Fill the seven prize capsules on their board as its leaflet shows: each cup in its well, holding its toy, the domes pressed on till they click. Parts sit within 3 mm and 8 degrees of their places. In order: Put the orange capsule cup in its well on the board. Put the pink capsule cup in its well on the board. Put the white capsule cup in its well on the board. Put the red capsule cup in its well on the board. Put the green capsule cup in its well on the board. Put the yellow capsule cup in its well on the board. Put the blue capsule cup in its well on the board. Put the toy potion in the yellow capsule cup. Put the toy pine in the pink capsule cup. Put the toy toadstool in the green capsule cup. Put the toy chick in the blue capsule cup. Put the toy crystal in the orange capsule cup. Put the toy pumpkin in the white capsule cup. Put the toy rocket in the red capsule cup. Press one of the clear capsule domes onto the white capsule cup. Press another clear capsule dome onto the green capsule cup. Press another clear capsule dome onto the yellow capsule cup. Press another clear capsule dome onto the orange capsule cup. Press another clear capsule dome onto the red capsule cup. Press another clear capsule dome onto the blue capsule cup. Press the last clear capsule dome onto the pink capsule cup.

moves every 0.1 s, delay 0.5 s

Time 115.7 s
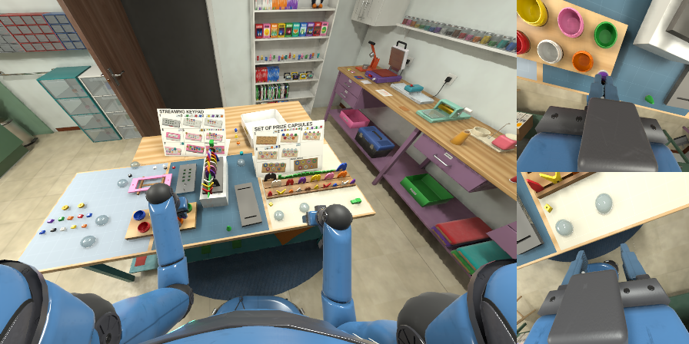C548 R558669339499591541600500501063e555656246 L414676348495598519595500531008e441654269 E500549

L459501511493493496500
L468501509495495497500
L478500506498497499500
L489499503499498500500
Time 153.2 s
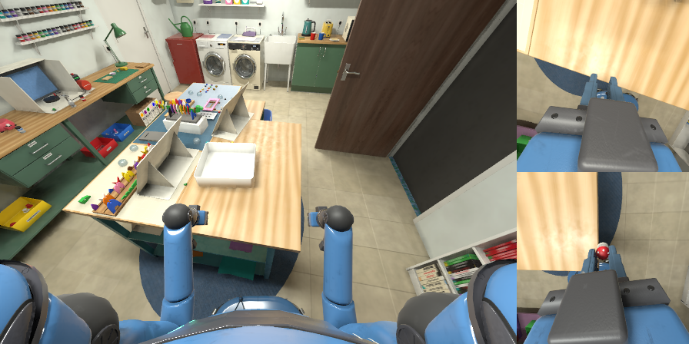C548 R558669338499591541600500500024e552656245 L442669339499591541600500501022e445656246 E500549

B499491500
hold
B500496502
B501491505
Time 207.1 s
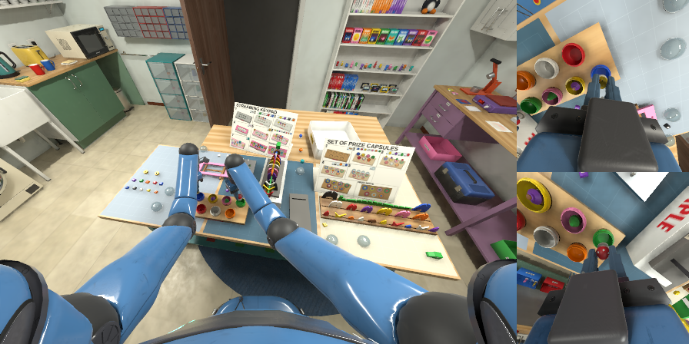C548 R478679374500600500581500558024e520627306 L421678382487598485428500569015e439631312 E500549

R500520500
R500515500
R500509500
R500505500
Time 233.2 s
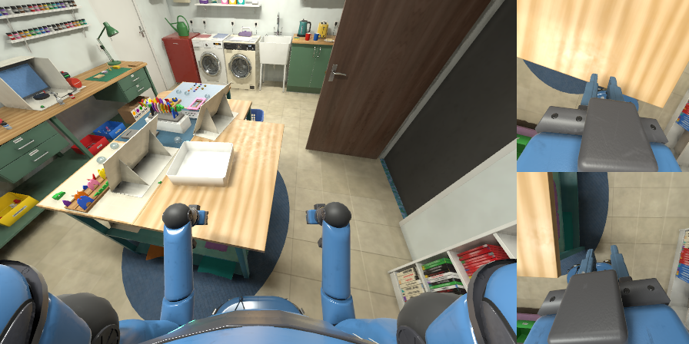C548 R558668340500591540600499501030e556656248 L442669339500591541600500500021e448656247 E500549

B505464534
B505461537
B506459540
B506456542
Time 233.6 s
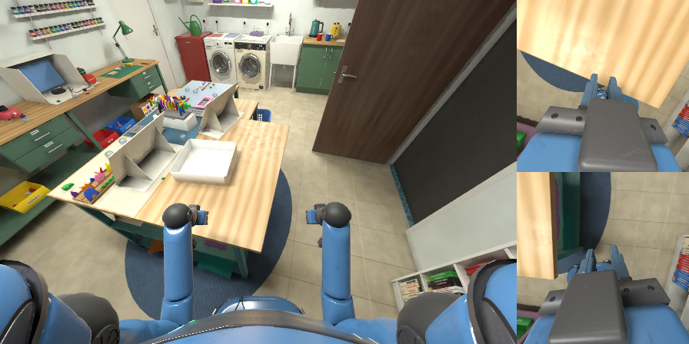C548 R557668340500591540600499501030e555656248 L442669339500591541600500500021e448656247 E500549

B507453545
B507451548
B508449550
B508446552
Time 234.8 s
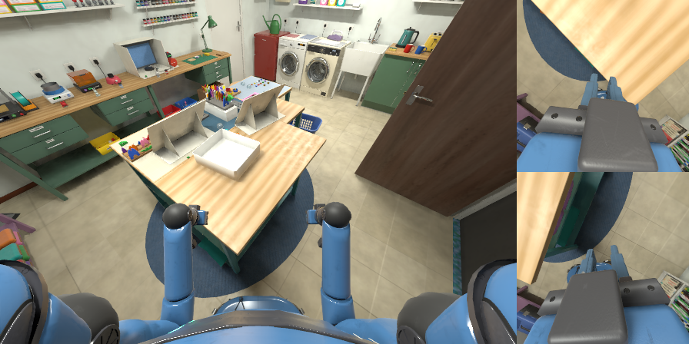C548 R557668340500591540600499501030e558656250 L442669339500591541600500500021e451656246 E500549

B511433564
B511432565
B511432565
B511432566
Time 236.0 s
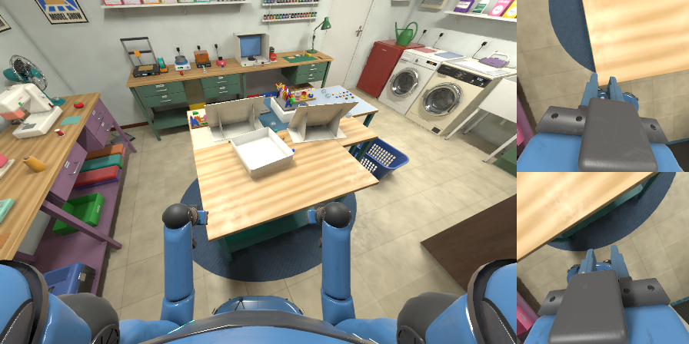C548 R557668340500591540600499501030e555656248 L442669339500591541600500500021e447656247 E500549

B509440558
B509441557
B509443555
B508445553
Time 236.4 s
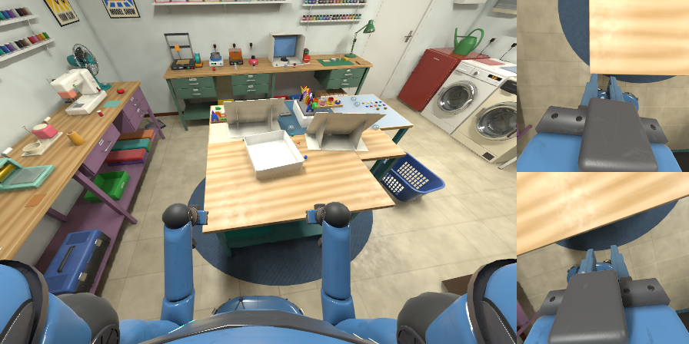C548 R557668340500591540600499501030e555656248 L442669339500591541600500500021e447656247 E500549

B508447551
B508449549
B507452546
B506455543
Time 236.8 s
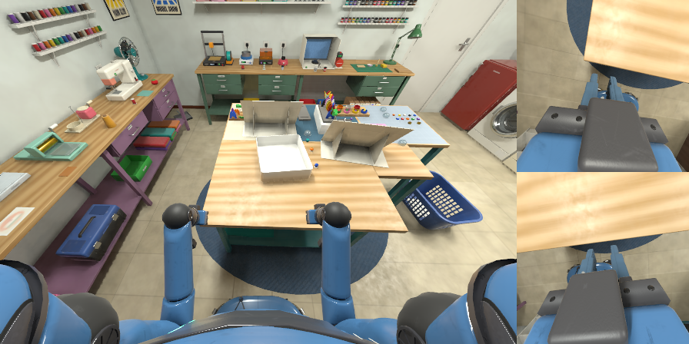C548 R557668340500591540600499501030e555656248 L442669339500591541600500500021e447656247 E500549

B506458541
B505460538
B505463535
B504467532
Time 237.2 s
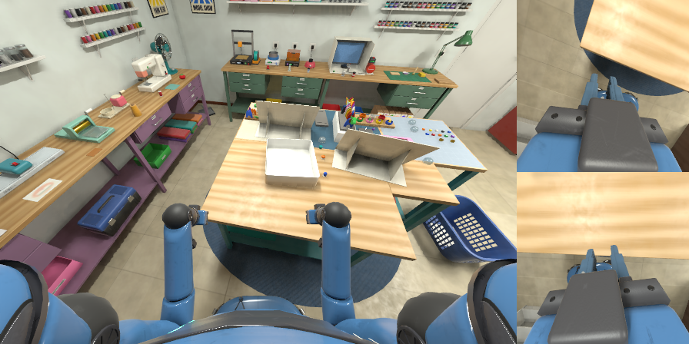C548 R557668340500591540600499501030e555656248 L442669339500591541600500500021e447656247 E500549

B504470530
B503472527
B503476523
B502480519
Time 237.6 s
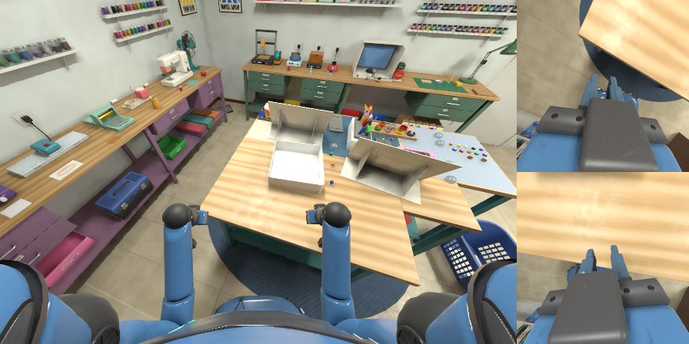C548 R557668340500591540600499501030e555656248 L442669339500591541600500500021e447656247 E500549

B502483516
B502486513
B501490509
B501494506
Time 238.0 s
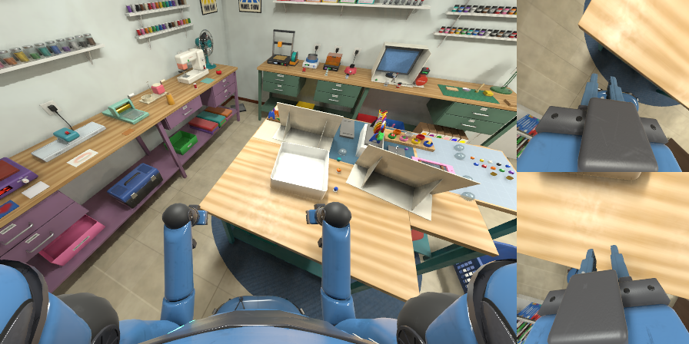C548 R557668340500591540600499501030e555656248 L442669339500591541600500500021e447656247 E500549

hold
hold
hold
R508499507499507502500
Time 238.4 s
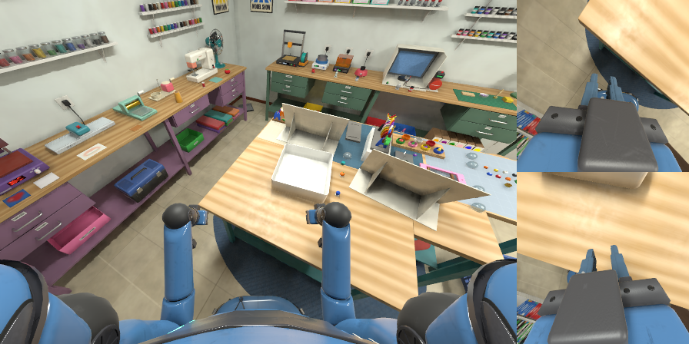C548 R557668340500591540600499501030e555656248 L442669339500591541600500500021e447656247 E500549

R517500515497514504503
R521500519496517505500
R521500519496517505505
R520499519497517504500
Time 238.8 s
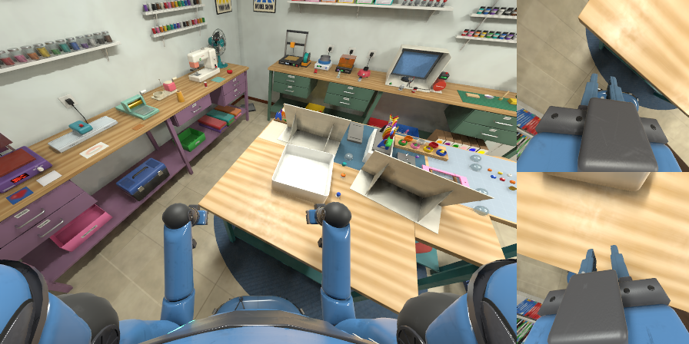C548 R557668340500591540600499501030e555656248 L442669339500591541600500500021e447656246 E500549

R520499518497517504500
R520499518497517505500
R521499519497517505503
R521499520496517504500
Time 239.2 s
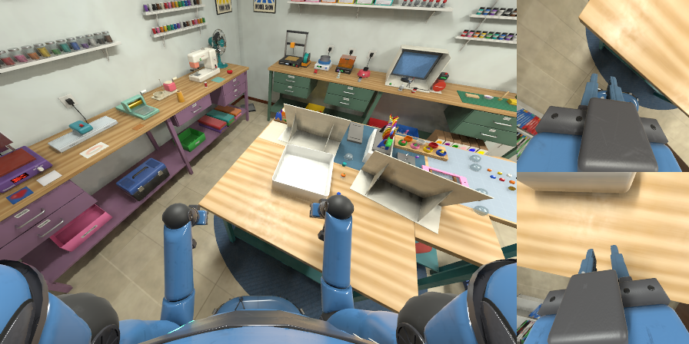C548 R563668345502593537599504484030e555656256 L442669339500591541600500500021e447656247 E500549

R521499520496517504500
R521499519497517504500
R521499519497517504504
R522499520497517504500
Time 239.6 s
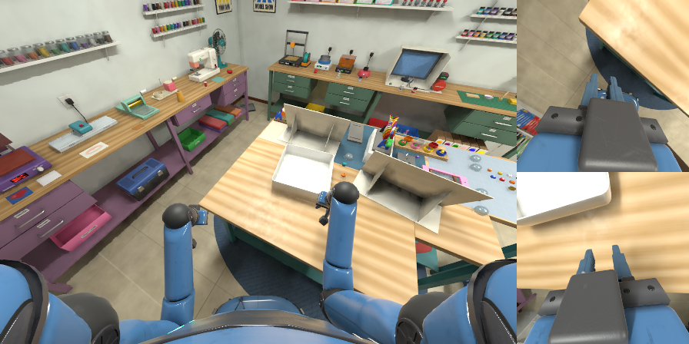C548 R571668352504595532592509462035e558654268 L442669339500591541600500500021e448656246 E500549

R522499521497517503500
R522499520497517503500
R522499520497518504504
R522500521497518504500
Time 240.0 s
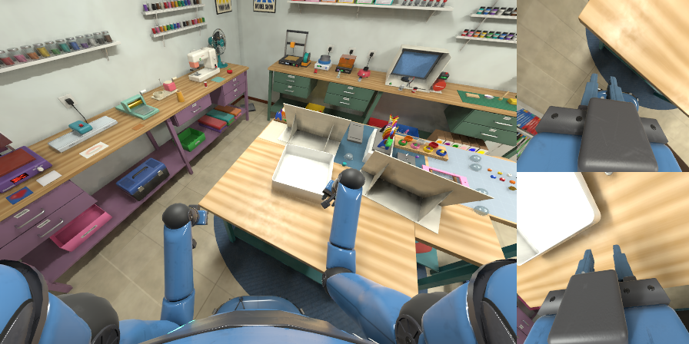C548 R581668362505597524576512436038e562651280 L442669339500591541600500500021e447656246 E500549

R522501521497517503500
R522503521497517502500
R522506520497517502500
R520512519496517503500
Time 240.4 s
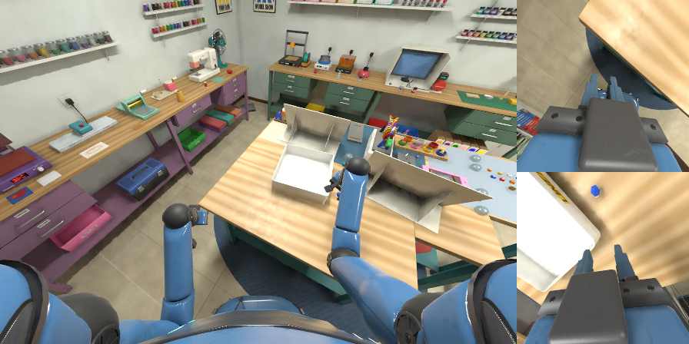C548 R591668371505598518556512418042e568645292 L442669339500591541600500500021e447656247 E500549

R518517518496517503500
R515524514497517502500
R511529510497517502500
R505527505497514502500
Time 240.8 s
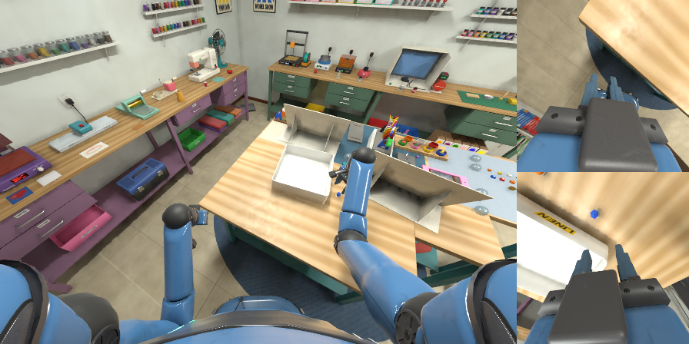C548 R601669381504599511531510405046e574637303 L442669339500591541600500500021e447656247 E500549

R501522501498510501500
R500513499499506500500
hold
hold
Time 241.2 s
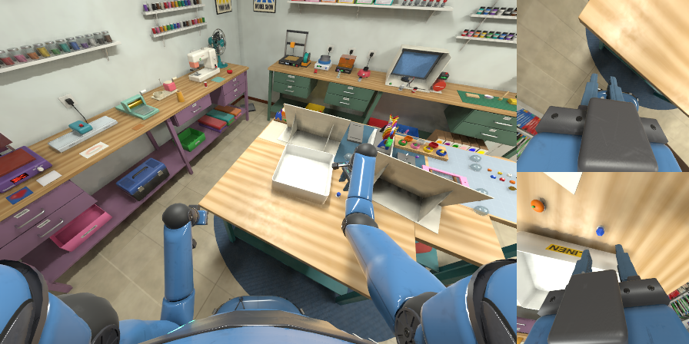C548 R609677388502600504505504400046e579627312 L442669339500591541600500500021e447656246 E500549

R500502501500493500497
R500505502500486500496
R500506501500484500500
R501506501500484500497
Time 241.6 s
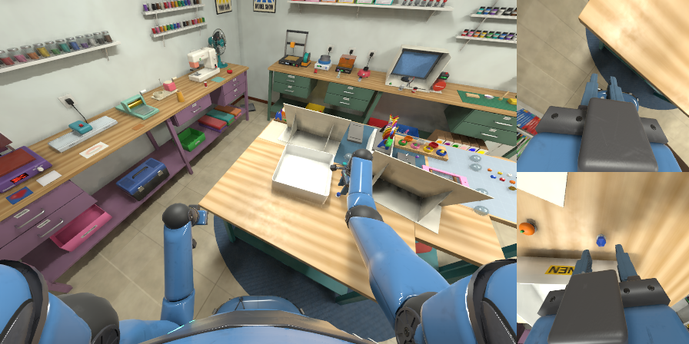C548 R610686389500600500488500401046e581623315 L442669339500591541600500500021e447656246 E500549

R501506501500484500500
R501506501500485500497
R500509501501490500500
R500513500501495500497
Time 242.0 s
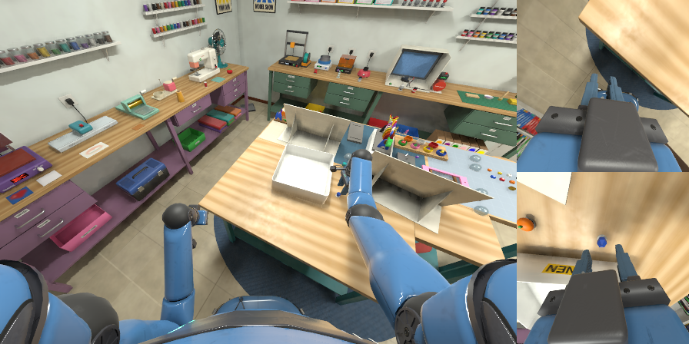C548 R611687390500600500498500400042e581622316 L442669339500591541600500500021e447656247 E500549

R500515500500498500500
R501512500
R500507500
hold
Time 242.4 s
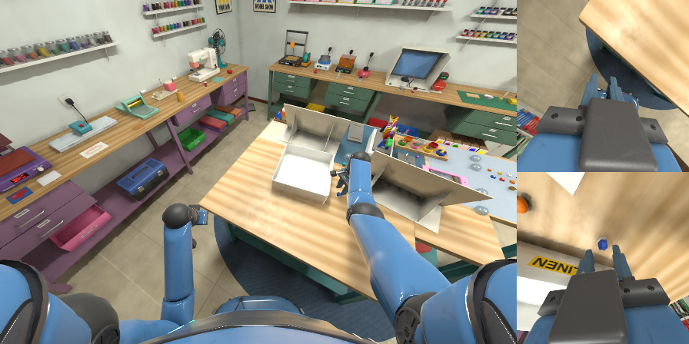C548 R611690390500600500522500402036e582621317 L442669339500591541600500500021e447656247 E500549

hold
R500499500500500500497
R500500500500500500496
hold
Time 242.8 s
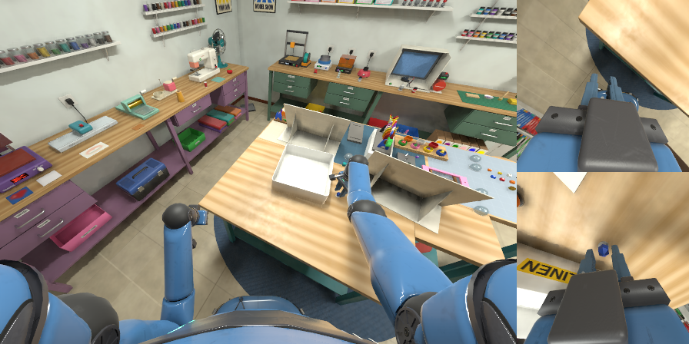C548 R611696390500600500527500404033e582619318 L442669339500591541600500500021e447656246 E500549

hold
R500500499500500500497
hold
R500499500500500500497
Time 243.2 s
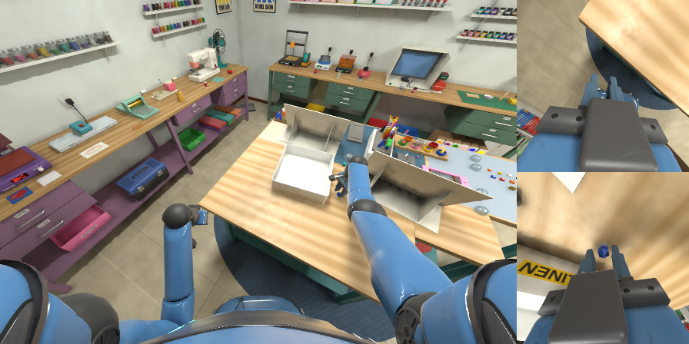C548 R611697390500600500527500404033e582619318 L442669339500591541600500500021e447656247 E500549

hold
R500499500500500500497
hold
R500500500500500500497
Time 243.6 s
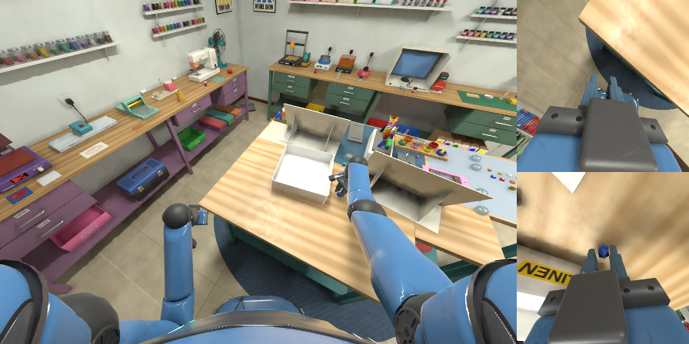C548 R611697390500600500527500404026e582619318 L442669339500591541600500500021e447656246 E500549

hold
R500499500
R500492499
R500483499
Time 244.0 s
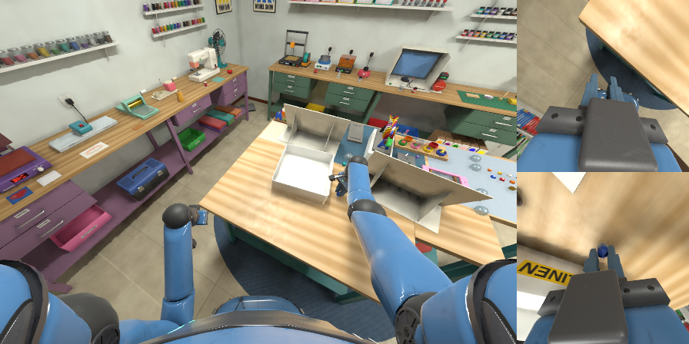C548 R611697390500600500527500404020e582619318 L442669339500591541600500500021e447656247 E500549

R500472500
R499467500
R499471499
R500479499
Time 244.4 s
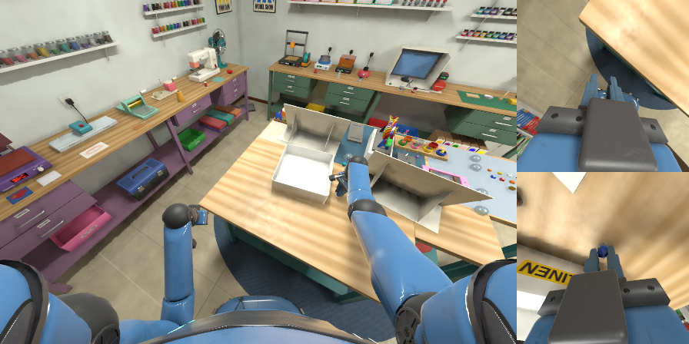C548 R611696390500600500527500404019e582619318 L442669339500591541600500500021e447656247 E500549

R500489500
hold
R500500500
hold
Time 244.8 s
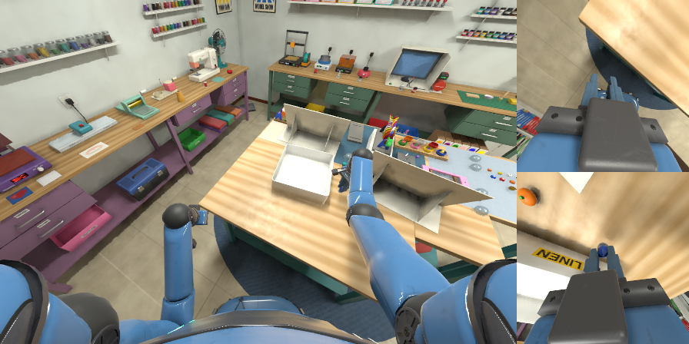C548 R611684390500600501527501404019e581622316 L442669339500591541600500500021e447656247 E500549

R500498499500499500500
R496491493501496499500
R491483485503492499500
R487475477505488498500
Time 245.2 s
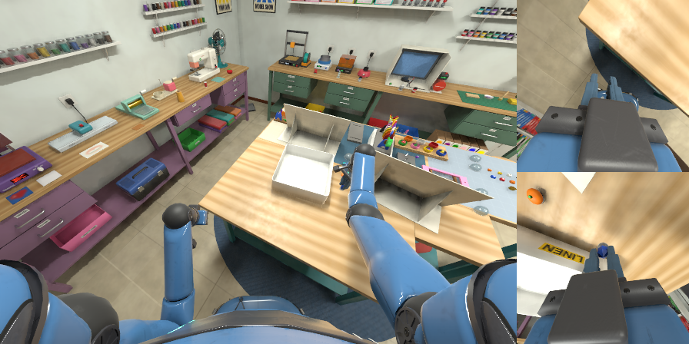C548 R611680390500600500527500404019e581622316 L442669339500591541600500500021e447656246 E500549

R484469473506485497500
R484470474508486496500
R486474477510487495500
R486478479511488493500
R485480480511488493500
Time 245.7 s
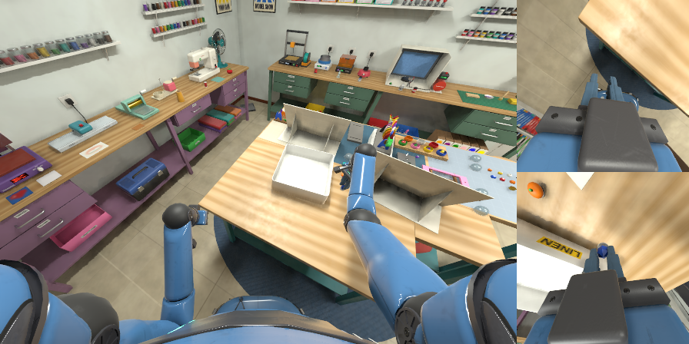C548 R609676387501600502533502406019e579627312 L442669339500591540600500500021e447656246 E500549

R482483478510487493500
R477486475509485493500
R473492474507484493500
R471497474504484494500
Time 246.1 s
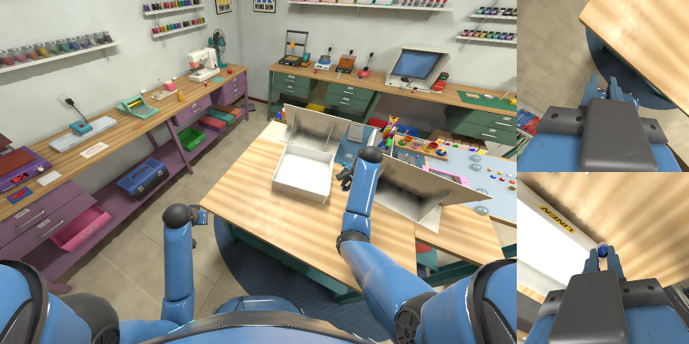C548 R603664377505599516552511415019e574639299 L442669339500591541600500500021e447656247 E500549

R469503474501483495500
R469509475499482496500
R469513478497482496500
R470514479496482496500
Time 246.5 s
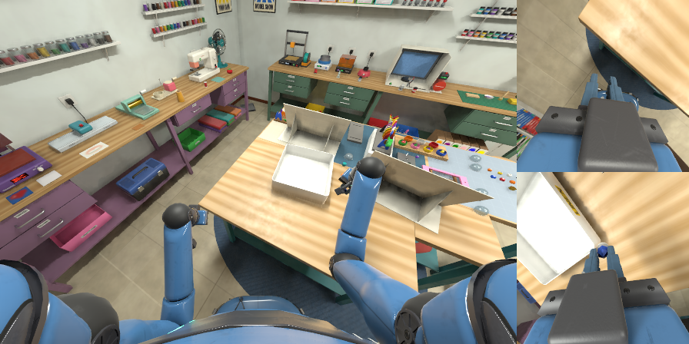C548 R595656367511594533569517430019e567648286 L442669339500591540600500500021e447656246 E500549

R471514479496482497500
R471515480497482497500
R472514481500482497500
R473513482502483496500
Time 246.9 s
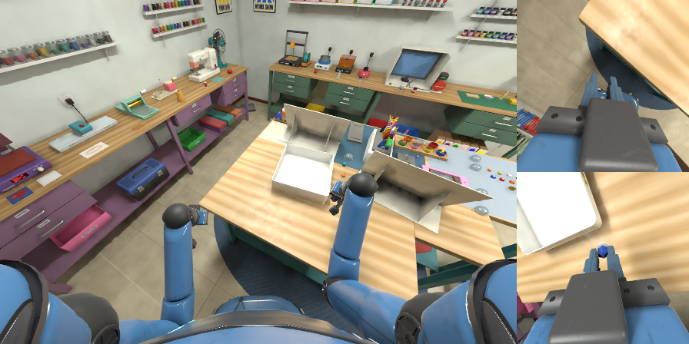C548 R582657355509592539586512451019e561653272 L442669339500591541600500500021e447656247 E500549

R477511485503485496500
R482508488503488498500
R489505493502493499500
hold
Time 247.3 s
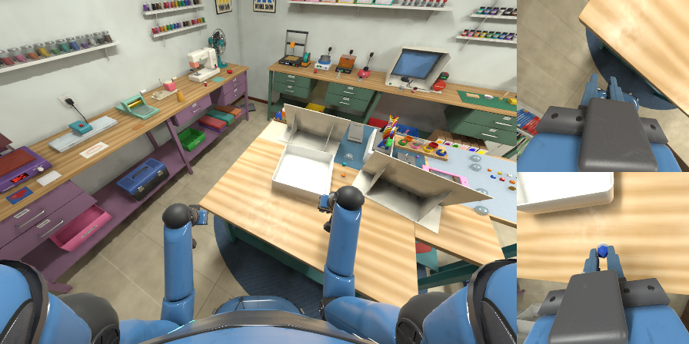C548 R568663346504593536597505476019e557656261 L442669339500591541600500500021e447656247 E500549

R500500500
hold
hold
hold
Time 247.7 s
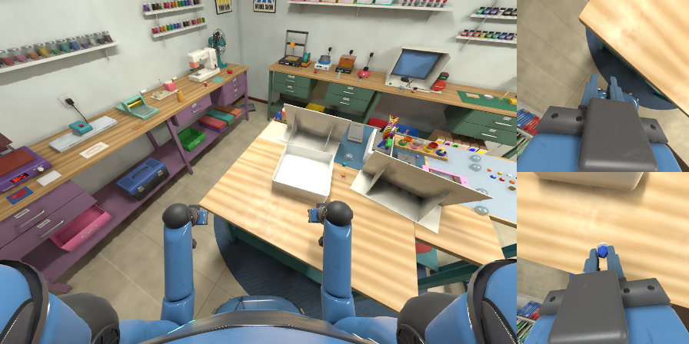C548 R559668340501592540600500497019e555656248 L442669339500591541600500500021e447656247 E500549

B499499497
B495498488
B489497474
B483495459
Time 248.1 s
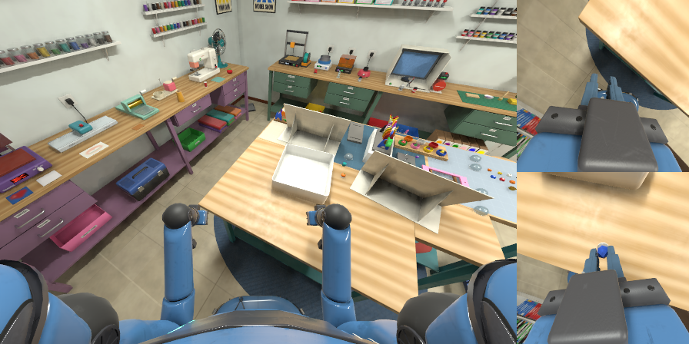C548 R557669339500591541600500500019e555656246 L442669339500591541600500500021e447656246 E500549

B479494447
B475493438
B472493432
B471492429
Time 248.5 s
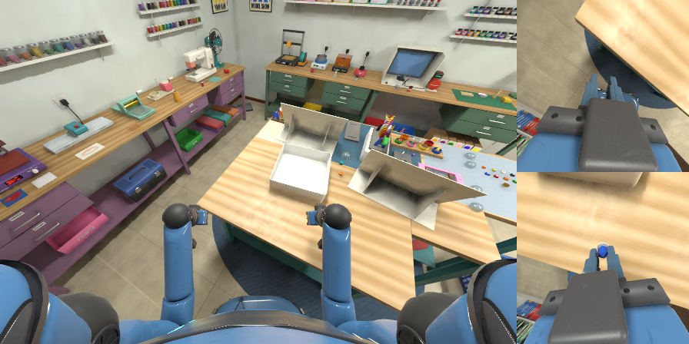C549 R558669338500591541600500500019e555656247 L442669338500592540600500500021e448656246 E500549

B472493430
B474493434
B477494442
B481495452
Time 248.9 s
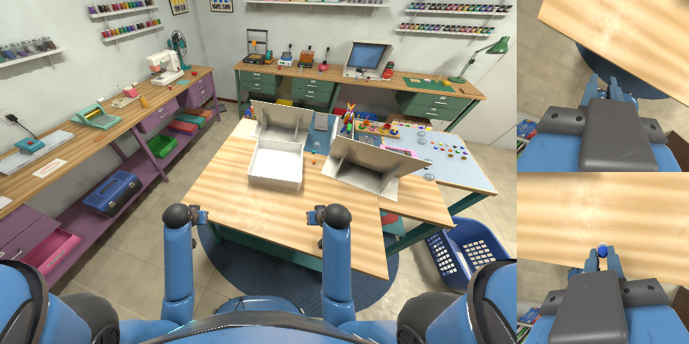C548 R557669339500591541600500500019e554656249 L442669339500591540600500500021e446656247 E500549

B486496465
B492497480
hold
hold
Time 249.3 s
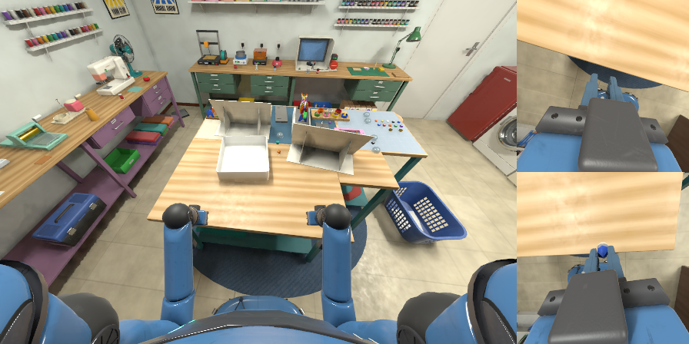C548 R557669339500591541600500500019e554656249 L442669339500591541600500500021e446656247 E500549

hold
hold
hold
hold
